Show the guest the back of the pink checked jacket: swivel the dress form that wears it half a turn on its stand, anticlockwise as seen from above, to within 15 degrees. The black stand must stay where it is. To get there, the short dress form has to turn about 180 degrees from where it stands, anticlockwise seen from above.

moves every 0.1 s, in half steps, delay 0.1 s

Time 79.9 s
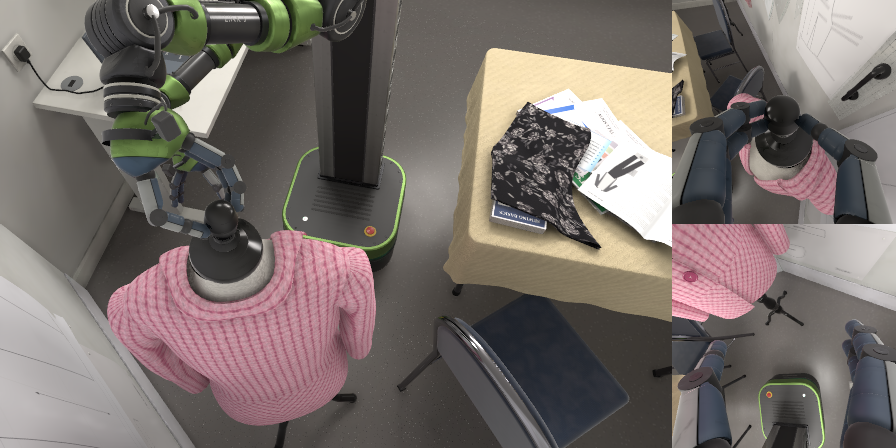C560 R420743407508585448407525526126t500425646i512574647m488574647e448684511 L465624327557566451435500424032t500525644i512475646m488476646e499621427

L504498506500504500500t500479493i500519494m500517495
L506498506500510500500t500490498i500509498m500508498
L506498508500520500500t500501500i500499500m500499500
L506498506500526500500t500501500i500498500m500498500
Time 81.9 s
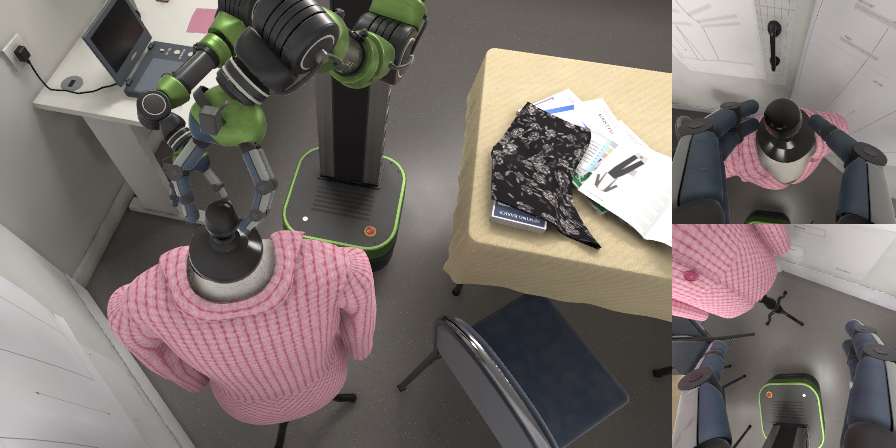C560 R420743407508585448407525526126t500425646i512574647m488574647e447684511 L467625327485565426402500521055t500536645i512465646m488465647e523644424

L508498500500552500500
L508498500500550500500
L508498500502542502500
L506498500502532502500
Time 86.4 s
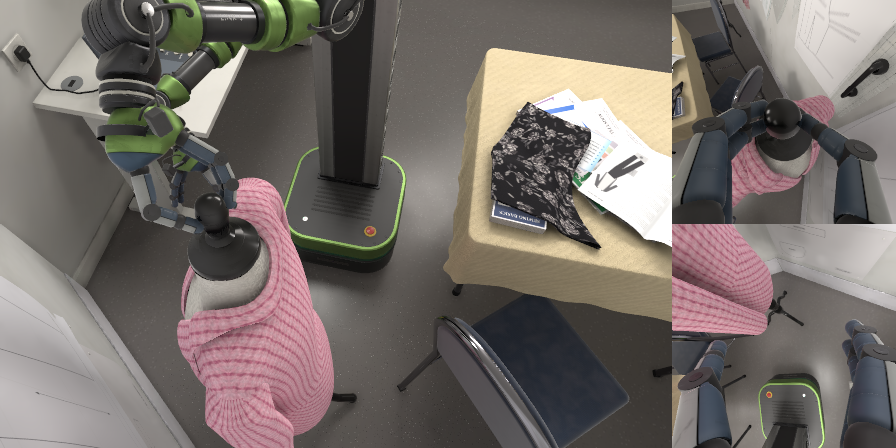C560 R420743407508585448407525526126t500425646i512574647m488574647e448684511 L463625329557565450434500425032t500524644i512476647m488476646e498622428

hold
hold
hold
hold
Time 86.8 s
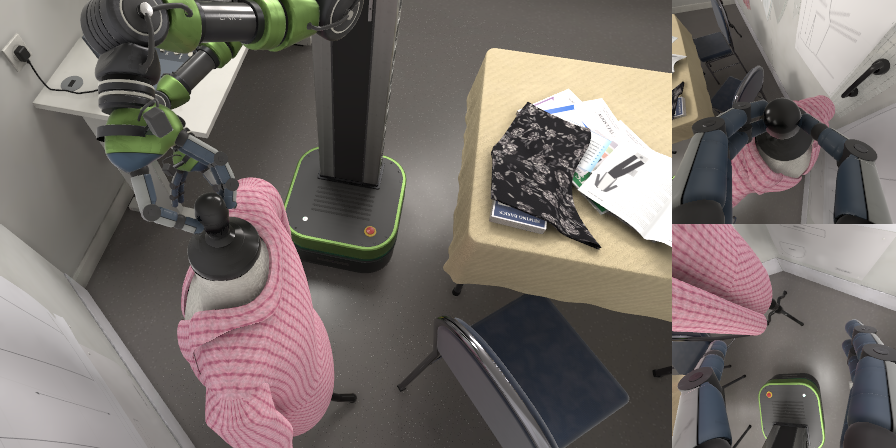C560 R420743407508585448407525526126t500425646i512574647m488574647e448684511 L463625329557565450434501425032t500524644i512476647m488476646e498622428

hold
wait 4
Lt500488497i500511497m500511497
L502494506t500499500i500501500m500501500
L500494508500500502500t500501500i500498500m500499500
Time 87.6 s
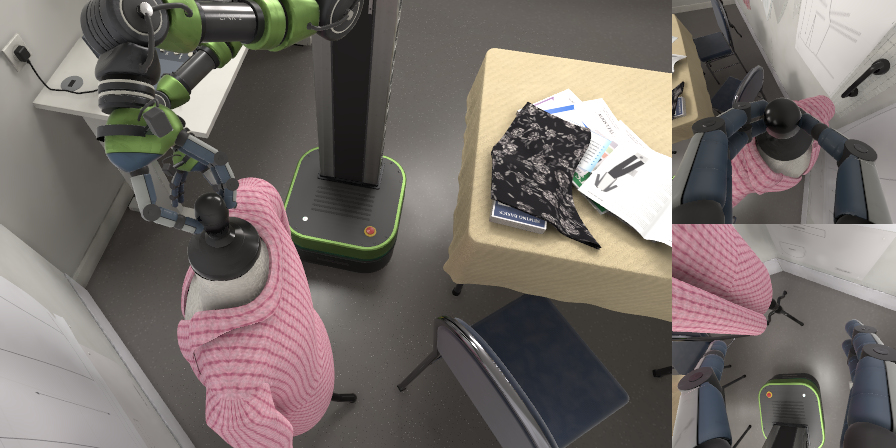C560 R420743407508585448407525526126t500425646i512574647m488574647e448684511 L463625329557565450434501425032t500525644i512475647m488476646e498622428

L500492508500502502500t500502500i500497500m500497500
L495488512500504500500t500503500i500497500m500497500
L491480518500510500500t500508500i500491500m500492500
L478462537500520500500t500518501i500484500m500484500
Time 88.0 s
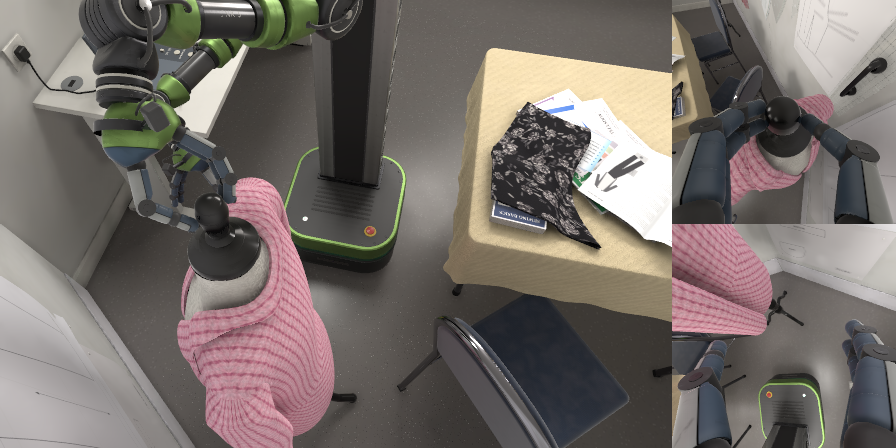C560 R420743407508585448407525526126t500425646i512574647m488574647e448684511 L462624330556565450433500426040t500529645i512472647m488472647e498622429

L467440556500534500500t500524501i500478500m500477500
L464424578500542500500t500521500i500479499m500478499
L467416590500548500500t500513500m500485500
L479414597500548500500
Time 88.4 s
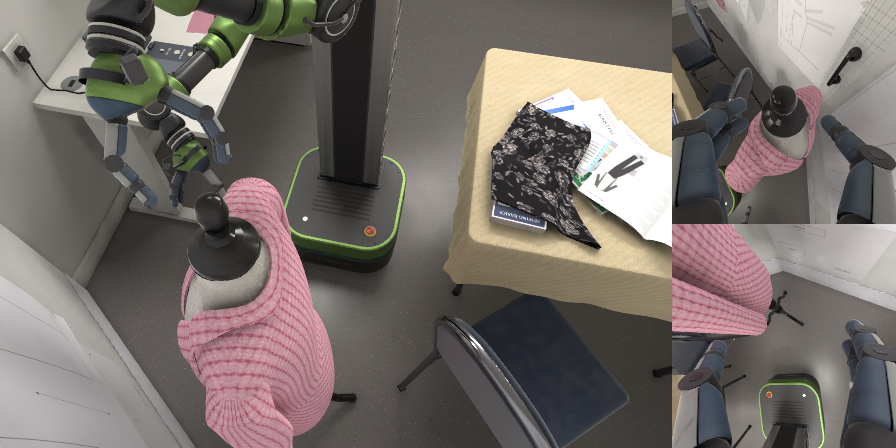C560 R420743407508585448407525526126t500425646i512574647m488574647e448684511 L456614339546565440420500440087t500553646i512449647m488449647e496626432

L487418599500546500500
L498432588500538500500
L503448570500530500500
L506468544
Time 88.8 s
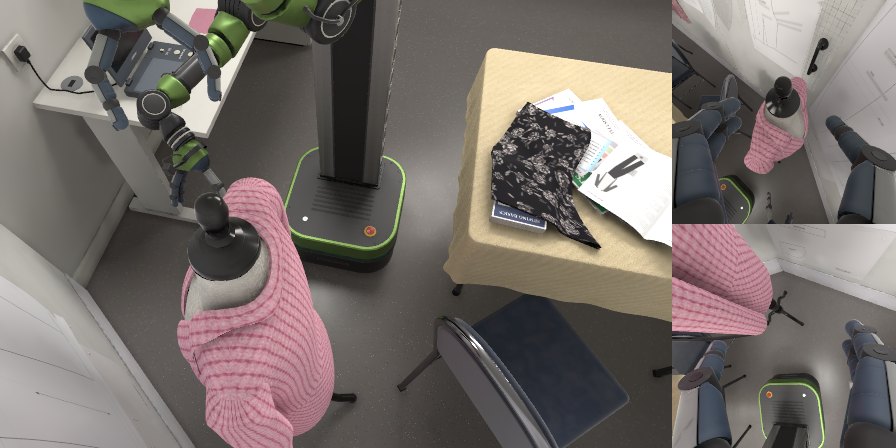C560 R420743407508585448407525526126t500425646i512574647m488574647e447684511 L453601354529565430407500462095t500557646i512445646m488444647e495631436

L507484522502508500500
hold
hold
hold
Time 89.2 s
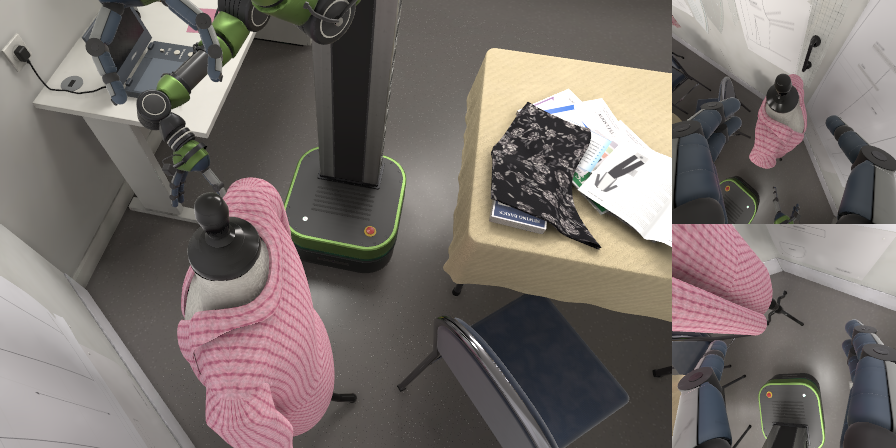C560 R420743407508585448407525526126t500425646i512574647m488574647e447684511 L453599358525565428405500467095t500557646i512445646m488444647e495632437

hold
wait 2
L504496502
hold
hold
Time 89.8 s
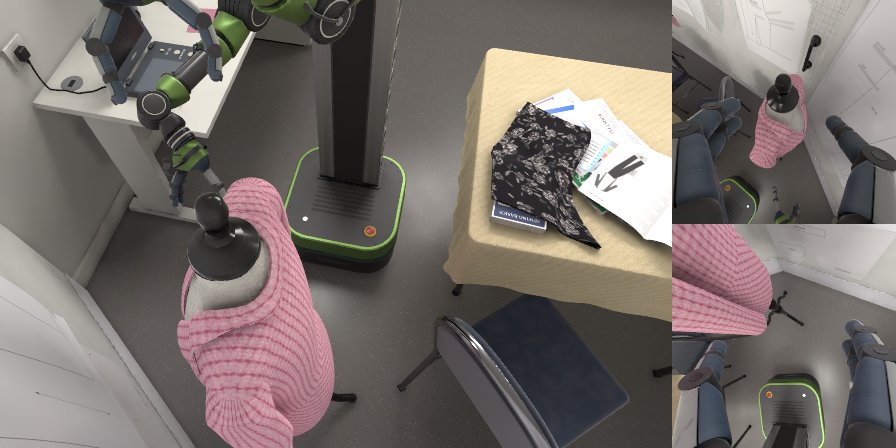C560 R420743407508585448407525526126t500425646i512574647m488574647e447684511 L453598358525566429406500467095t500557646i512445646m488444647e495631437

hold
hold
hold
hold
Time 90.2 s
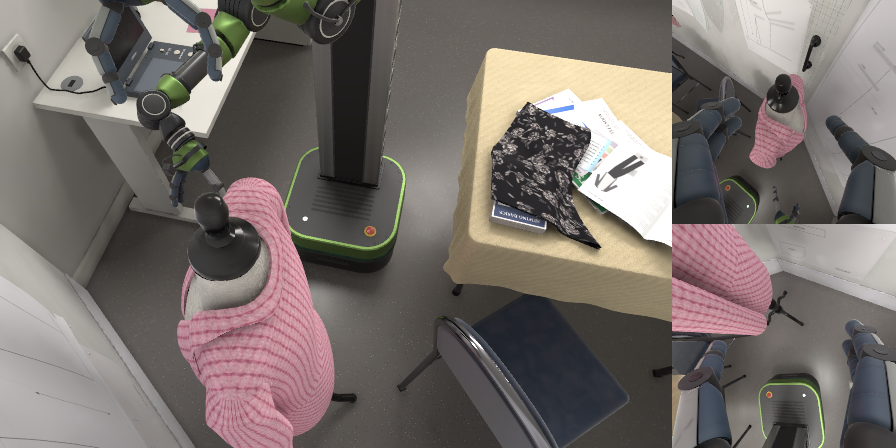C560 R420743407508585448407525526126t500425646i512574647m488574647e447684511 L453598358525566429406500467095t500557646i512445646m488444647e495631437

hold
hold
hold
hold
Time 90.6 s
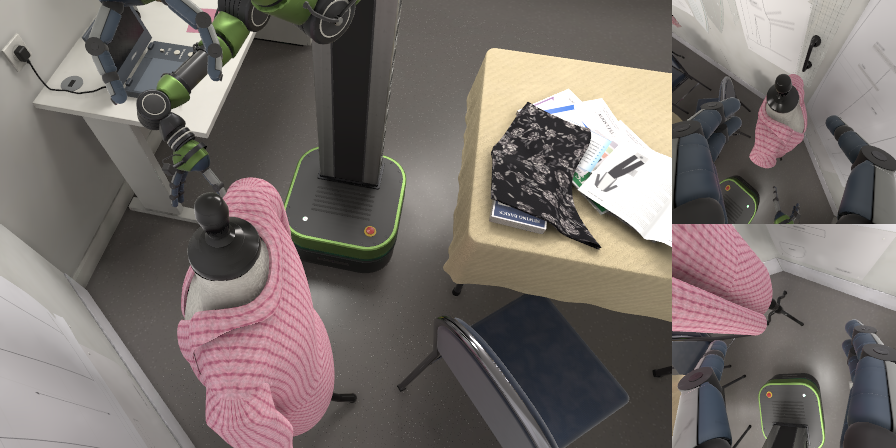C560 R420743407508585448407525526126t500425646i512574647m488574647e447684511 L453598358525566429406500467095t500557646i512445646m488444647e495631437

done
